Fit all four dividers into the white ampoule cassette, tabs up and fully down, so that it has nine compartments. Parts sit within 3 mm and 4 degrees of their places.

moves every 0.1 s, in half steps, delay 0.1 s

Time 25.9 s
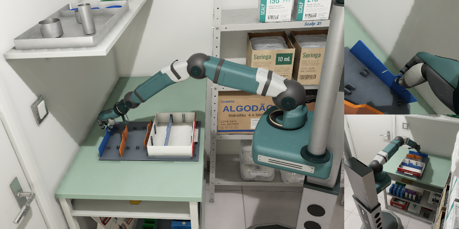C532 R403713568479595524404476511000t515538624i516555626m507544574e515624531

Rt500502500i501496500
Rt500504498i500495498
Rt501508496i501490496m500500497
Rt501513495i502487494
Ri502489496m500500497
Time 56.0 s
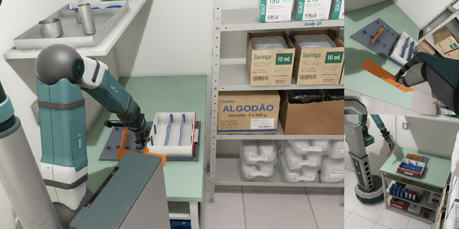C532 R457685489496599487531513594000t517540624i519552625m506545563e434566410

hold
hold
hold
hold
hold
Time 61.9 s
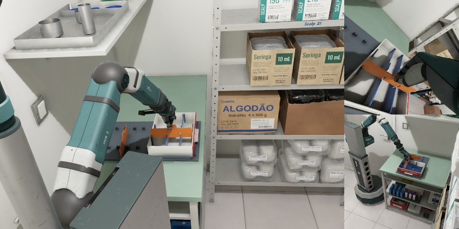C532 R482699545508599506528492596000t518540624i519552625m506545563e450593449

R496494501
R494498501500498500500
hold
hold
hold
R498492500500498498500
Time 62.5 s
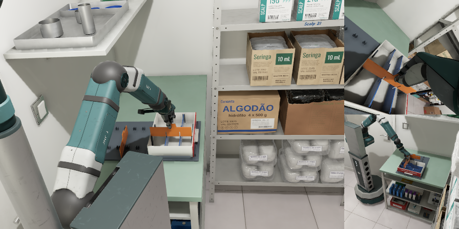C532 R482698546508599506527492596000t518540624i519552625m506545563e449593449

R498486500497494497500
R498488500497494495500
R498494500499494496500
hold
R500500500
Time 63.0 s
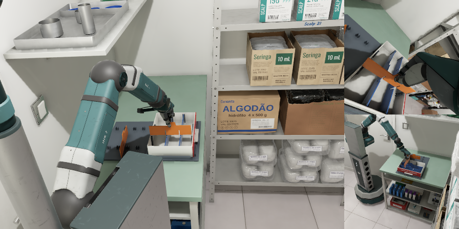C532 R481696546511599505523492597000t518540625i519552625m506545563e448592448

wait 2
R502502500498500500500
R504504501
R504502501
R502500500
hold
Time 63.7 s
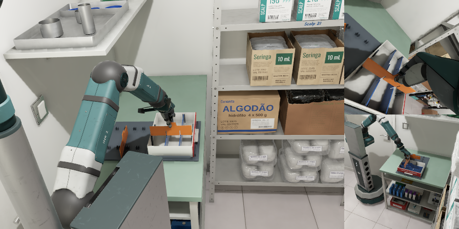C532 R482696546511599504523493597000t518540625i519552625m506545563e449592449

hold
R500506500500498498500
R500510498501498498500
R498514499
R498516499
R500518500
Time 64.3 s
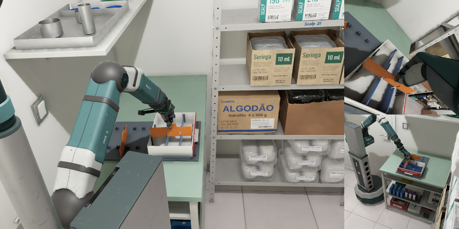C532 R482698546512599505522493597000t518540625i519552625m506545563e449593449

R500518500
R500510500
hold
hold
R502512500499502502500
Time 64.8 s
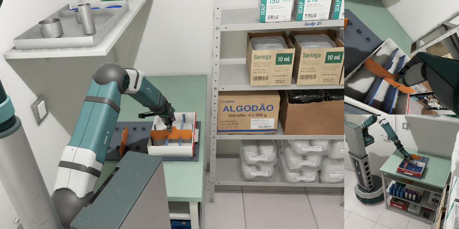C532 R482702546512599505522493597000t518540625i519552625m506545563e450595450

R502524501
R502534501499504502500
R502536501499504504500
R502530500
R502522500t501510497i500489496
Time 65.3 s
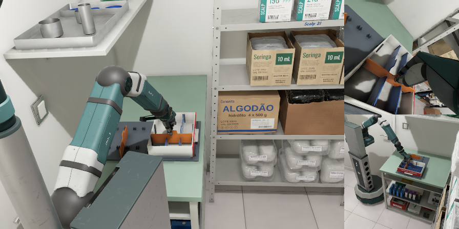C532 R482709546509600503525495597000t518540625i519552625m506545563e451600454

R500512500t500503499i499496499
Rt500499500i500501500
Rt501497500i501503500
Rt501496500i501504500
hold
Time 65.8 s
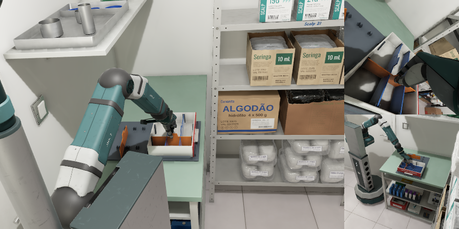C532 R482711546509599503525494597000t517537625i518555626m506545563e451600454

Rt500498500i500503500m500499502
Rt498499500i498502500m500499506
Rm500498507
Ri498501500m500499507
Rm500500505
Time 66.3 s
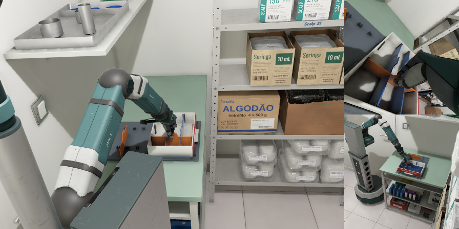C532 R482711546509599503525494597001t516535625i517558626m506543569e451600454

Rm500501504
Rt499500500
hold
hold
R500482500
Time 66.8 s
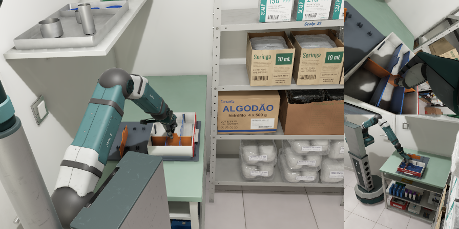C532 R482711546509599503525494597002t515535625i516559626m506543574e451600454

R500464500t500496500i499504500
R492450502498496499500
R479448507492486494500
R448460517480464486500
R420472526470444478500
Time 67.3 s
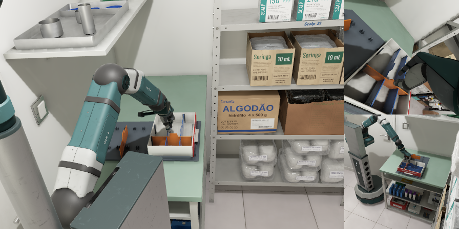C532 R477700547515599498512500599007t515531625i515562626m506544574e448595452

R402484528465430474500
R393490526465424474500
R390494521467420475500
R389500517468418477500
R388502513468418479500
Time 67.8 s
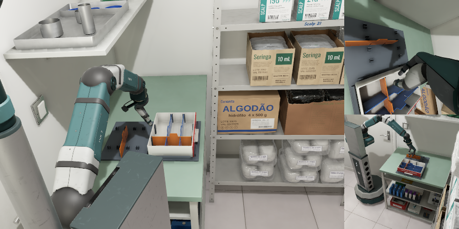C532 R454697553541591489456531584008t515531625i515563626m506544574e438600457

R389506509471418480500
R394508503473420482500
R405512498474426486500
R430516499481444490500
R454518499488464495500
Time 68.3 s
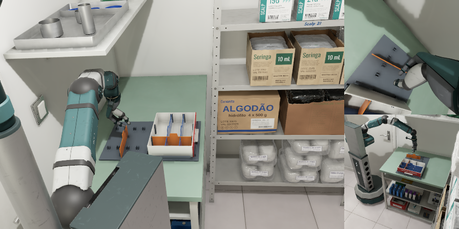C532 R427699555559581505421556523008t515531625i515563626m506544574e423612465

R479510499493482498500
R492502500
hold
R500500500
R500502500
R500516498
